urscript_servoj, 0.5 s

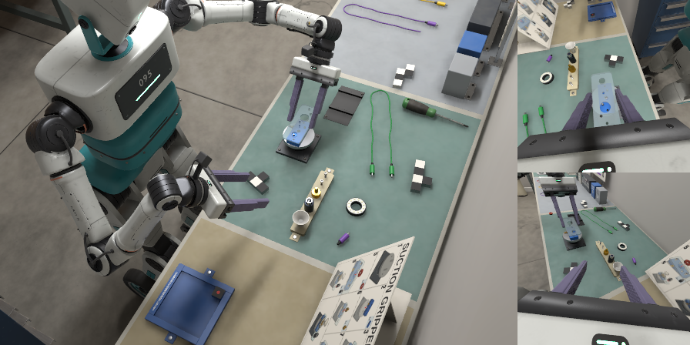R joints 37 24 -14 120 -114 95 -12, 487 -76 177, 37 68 -63, 88 -48 0, 80. L joints 43 57 -29 98 -77 90 -57, 461 230 102, 3 -65 -76, -100 -5 0, 55. Torso joints 357. Base. Camera 906 -639 1243, -33 47 -82, 86 50 -6
servoj([0.6528, 0.4160, -0.2367, 2.0870, -1.9865, 1.6507, -0.2092]) # right
rq_move(96) # right
servoj([0.7458, 0.9880, -0.5058, 1.7039, -1.3464, 1.5622, -0.9973]) # left
rq_move(146) # left
set_torso([0.357])
set_base([0.000, 0.000, 0.0000])

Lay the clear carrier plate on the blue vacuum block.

servoj([0.7311, 0.9842, -0.5102, 1.7166, -1.3523, 1.5443, -0.9941]) # left
rq_move(165) # left
set_base([0.000, 0.000, 0.0001])
